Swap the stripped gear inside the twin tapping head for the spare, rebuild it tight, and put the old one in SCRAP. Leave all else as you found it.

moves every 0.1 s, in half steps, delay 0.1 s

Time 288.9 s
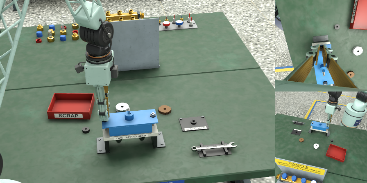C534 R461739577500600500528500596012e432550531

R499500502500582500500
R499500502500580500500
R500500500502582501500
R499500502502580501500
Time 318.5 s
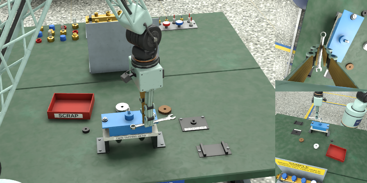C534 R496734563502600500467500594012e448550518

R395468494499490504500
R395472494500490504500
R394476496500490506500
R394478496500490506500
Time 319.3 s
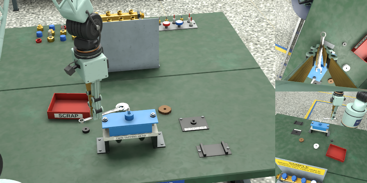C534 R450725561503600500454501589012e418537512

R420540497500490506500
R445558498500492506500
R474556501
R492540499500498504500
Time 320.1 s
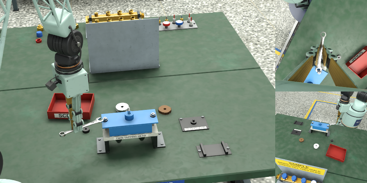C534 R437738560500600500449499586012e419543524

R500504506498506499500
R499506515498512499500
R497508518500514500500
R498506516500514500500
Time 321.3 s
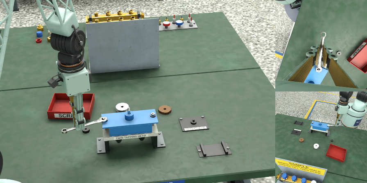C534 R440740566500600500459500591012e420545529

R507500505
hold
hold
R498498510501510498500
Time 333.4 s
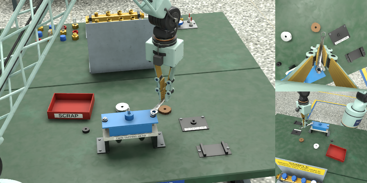C534 R519739606502600504587500450012e461571541

hold
R500500496
hold
hold
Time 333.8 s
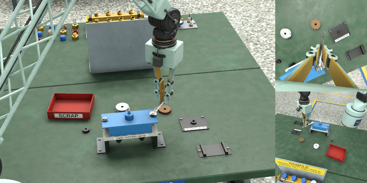C534 R518740603500600500587500451012e461571542

R508500497500508500500
R514500490500518500500
R517500489500522500500
R518500487501522498500
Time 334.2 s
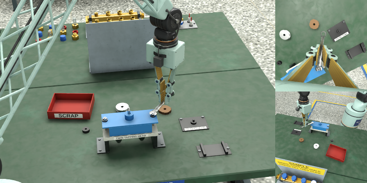C534 R519740602499600500582501443012e463572541

R521500484499526497500
R523500479498532499500
R524500477498534499500
R523500474499536497500
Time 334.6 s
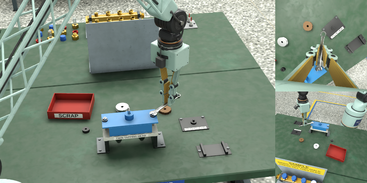C534 R523740599499600501568501427012e466572539

R521500472497536497500
R520500471496534499500
R518500470496534499500
R517500468496534499500
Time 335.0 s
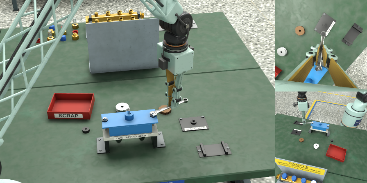C534 R527740593499600501546502411012e467571535

R513500466496534499500
R511500466496534499500
R510500463496536500500
R506500462496536500500
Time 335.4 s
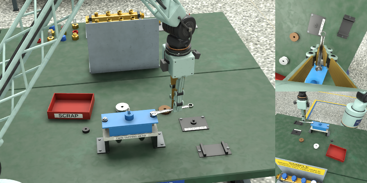C534 R529740588500600502521502402012e469569532

R504500461496534500500
R502500462494534500500
R498500461493534502500
R496500460495536502500
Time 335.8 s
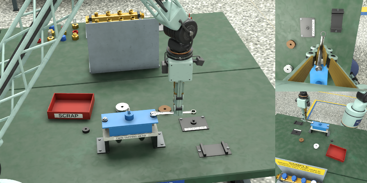C534 R530740581501600503494503400012e469567528

R494500459495536502500
R492500460495534502500
R487500461492534503500
R485500460494536504500
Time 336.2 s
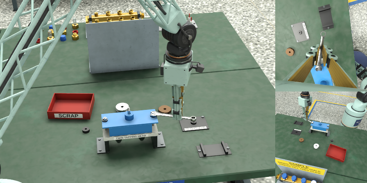C534 R529740575502600503468503405012e468565525

R483500461494536504500
R479500460493536506500
R476500463493536506500
R473500464493536506500
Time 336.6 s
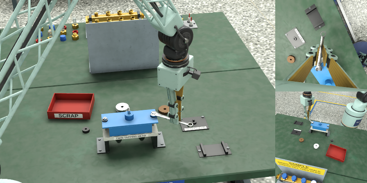C534 R526740569502600503444504418012e466562522

R472500466493536506500
R468500466495536507500
R465500468495536507500
R462500471495536509500
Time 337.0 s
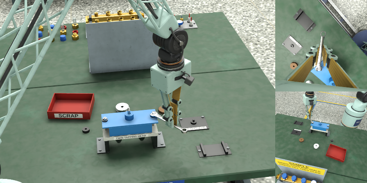C534 R522740565504600503424504435012e463559520

R461500472496536509500
R458500475496536509500
R457500477496538509500
R456500481498536512500
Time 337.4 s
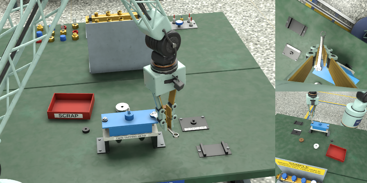C534 R517740561505600502410505458012e460557519

R461500485498528512500
R468500488498518510500
R474500490498510510500
hold
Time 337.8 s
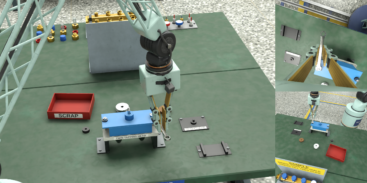C534 R513740560504600501404504474012e459556518

hold
R477500493500506506500
R475500493500510506500
R475500493
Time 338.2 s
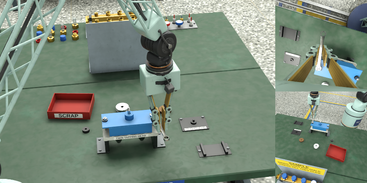C534 R513740560503600501403503476012e459556518

hold
hold
R477500493498506506500
R474500494498508506500
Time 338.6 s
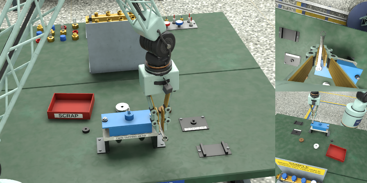C534 R512740559503600501402503478012e459556518

R474500494500508506500
hold
hold
R476500495499506508500
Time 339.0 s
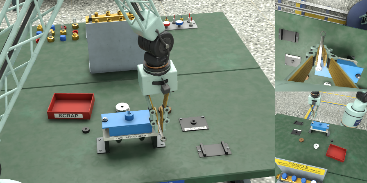C534 R512739559503600501402503481012e459556518

R474500494499508508500
R474502494500508506500
hold
hold
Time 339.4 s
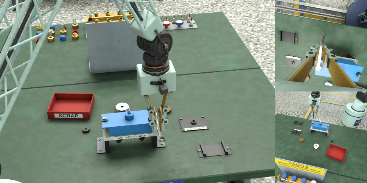C534 R510740559503600500401503486012e458556518

R484500496499498508500
hold
hold
R478500496500502504500
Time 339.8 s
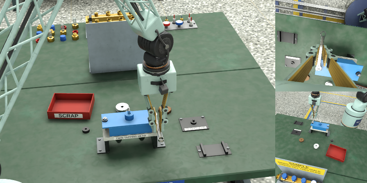C534 R511739559502600500401502486012e459556518

R474500496500508504500
hold
hold
hold
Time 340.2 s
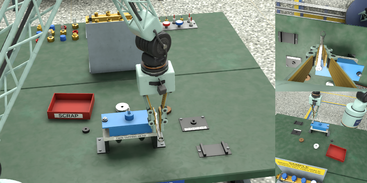C534 R510739559504600501401504488012e458555518

R494500498499494508500
R511500500499484508500
R513502499498486506500
R508502497
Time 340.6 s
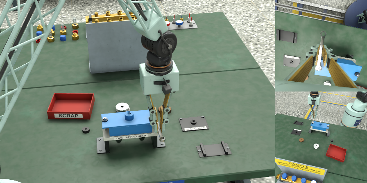C534 R512740559498600500402498480012e461557519

R504500489501498496500
R507498481
R510496480
R509492482
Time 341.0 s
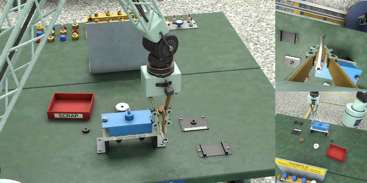C534 R514739556500600501402500480012e461556516

R506478489
R502468494498498499500
R503476499498484499500
R506494502498470499500
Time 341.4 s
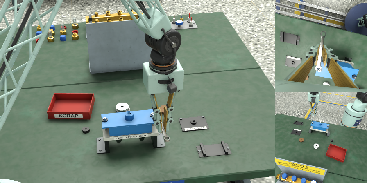C534 R515734554500600500403500475012e459554513

R506502502499464502500
R506502502500462500500
R507502503503462499500
R507502503500464500500
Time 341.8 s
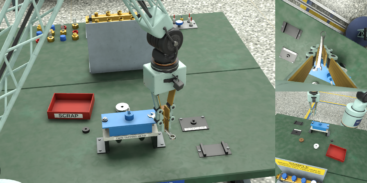C534 R516735555500600500414500448012e460555514

R510502502500464500500
R509504504500464500500
R510504502500464500500
R512504502501462498500
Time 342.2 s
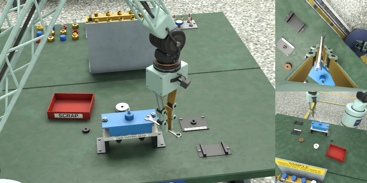C534 R518736555500600500432500427012e462556514

R514506503501462498500
R514506503500464500500
R514506503500464500500
R514506503500462500500
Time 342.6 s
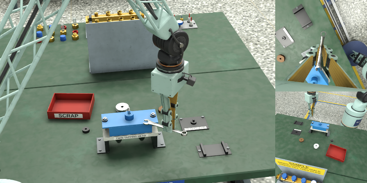C534 R521737556500600500456500410012e464558515

R515506506501462498500
R515508506501464498500
R516506504500464500500
R516506504500464500500
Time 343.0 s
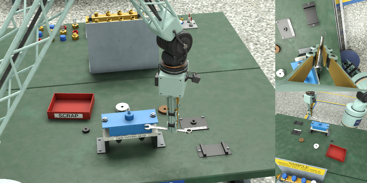C534 R525739557500600500483500401012e466560516

R516508504500464500500
R516508504500462500500
R516508504501462498500
R516508504501462498500
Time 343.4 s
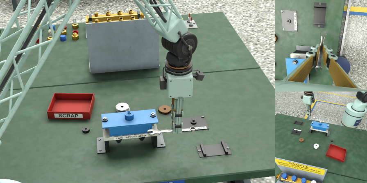C534 R528740558500600500512500401012e469562517

R516508504500464500500
R516508504500464500500
R516508504500464500500
R516508504501462498500
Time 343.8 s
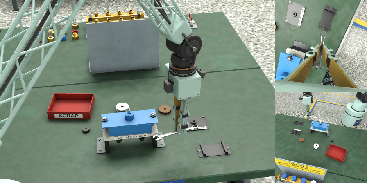C534 R531742559500600500540500408012e472564518

R516508504501462498500
R514508503500464500500
R514506503500464500500
R516508504500462500500
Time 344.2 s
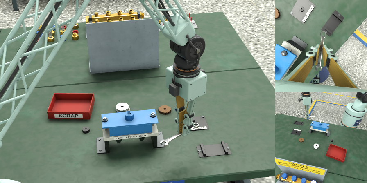C534 R535744559500600500564500423012e474566519

R516508504501462498500
R518510505501464498500
R516508504500464500500
R515508506500464500500
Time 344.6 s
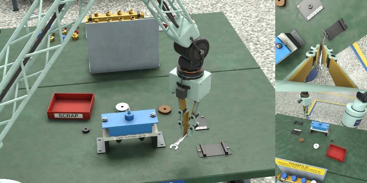C534 R538746560500600500583500445012e477569520

R515508506500462500500
R514508503501462498500
R514510503501464498500
R514510503500464500500
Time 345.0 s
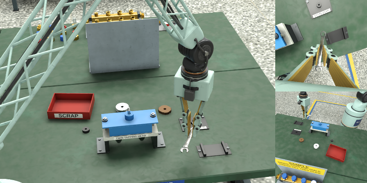C534 R541748561500600500596500471012e479571521

R516510504500462500500
R516508504500462500500
R514508503501464498500
R514510503501464498500
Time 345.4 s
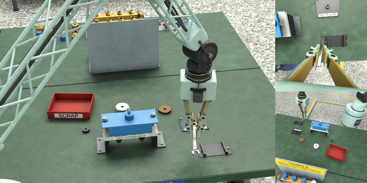C534 R545750562500600500600500499012e482574521

R516510504501462498500
R516508504500462500500
R514508503500464500500
R514510503500464500500
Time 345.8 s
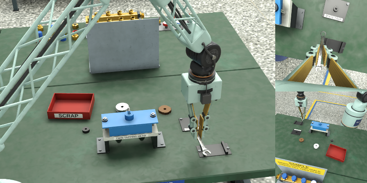C534 R548752563500600500596500528012e485577522

R514510503501462498500
R516510504501462498500
R514510503501464498500
R514512503500464500500
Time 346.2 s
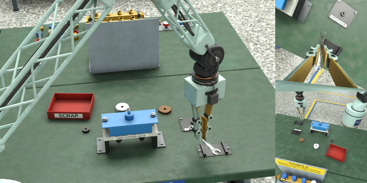C534 R551754564500600500584500554012e487579523

R514512503500464500500
R513510505501462498500
R513510505501462498500
R512512502499464497500
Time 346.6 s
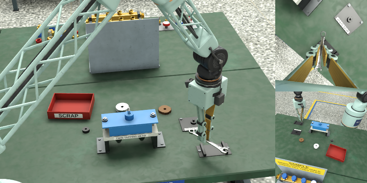C534 R554757564500600500565500576012e489582524

R512514502498464499500
R511512504500462500500
R512512502500462500500
R512512502501464498500
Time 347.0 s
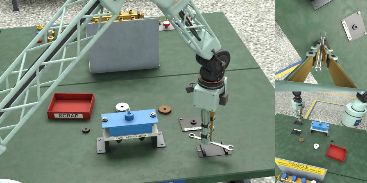C534 R557760565500600500541500591012e492585525

R509514504501464498500
R507512503500462500500
R506512500500462500500
R504510500500466500500
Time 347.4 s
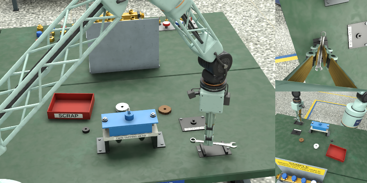C534 R558763565500600500513500599012e494588526

R502506501501480498500
hold
hold
R502504501500484500500
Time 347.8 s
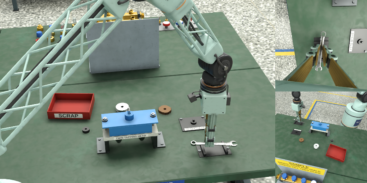C534 R559764566501600500504500600012e494588526

R502512501499470502500
R500522500499478502500
R500528500
R500522500
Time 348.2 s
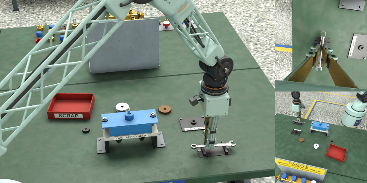C534 R559768566500600499489500599012e496592527

R500508500501500498500
hold
hold
R502502501500500500520
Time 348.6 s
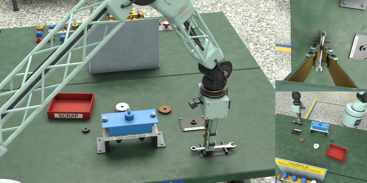C534 R559769566500600500489500599012e496592527

hold
hold
hold
hold
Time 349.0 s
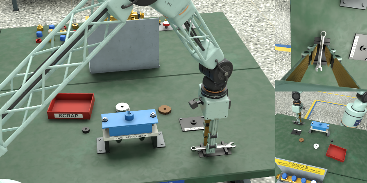C534 R559769566500600500489500599032e496592527

hold
R500488500
R500470500
R494446504500500500536
R485424511
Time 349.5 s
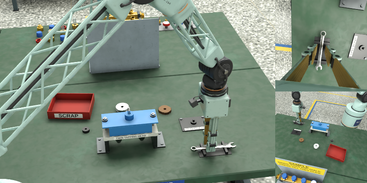C534 R559765566501600500489500599032e493588526

R469414525
R452420537
R438438549
R430450559
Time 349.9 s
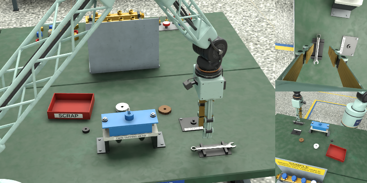C534 R551747572501600500489500599068e481576526

R425460563
R420470564
R419478566
R421484566
